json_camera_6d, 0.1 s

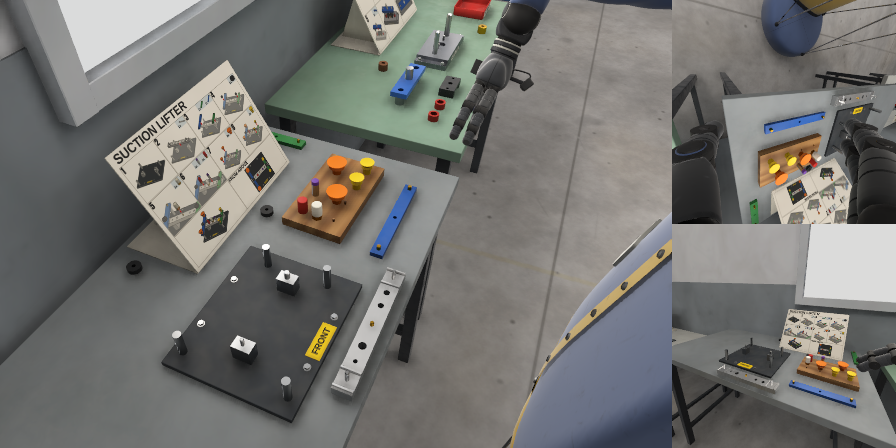R 300 -210 1175, -35 88 32, -34 20 -92, 152, tips 0 -92 177, 15 90 178, -15 90 178. Base. Camera 856, 0 -71 -71
{"arm": {"position": [0.300, -0.210, 1.175], "rotation": [0.871, 0.434, -0.231, -0.342, 0.196, -0.919], "gripper": 0.152, "thumb": [0.000, -0.092, 0.177], "index": [0.015, 0.090, 0.178], "middle": [-0.015, 0.090, 0.178]}, "base": [0.000, 0.000, 0.000]}

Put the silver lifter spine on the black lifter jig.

{"arm": {"position": [0.279, -0.189, 1.170], "rotation": [0.891, 0.418, -0.178, -0.271, 0.174, -0.947], "gripper": 0.152, "thumb": [0.000, -0.092, 0.177], "index": [0.015, 0.090, 0.178], "middle": [-0.015, 0.090, 0.178]}, "base": [0.000, 0.000, 0.000]}
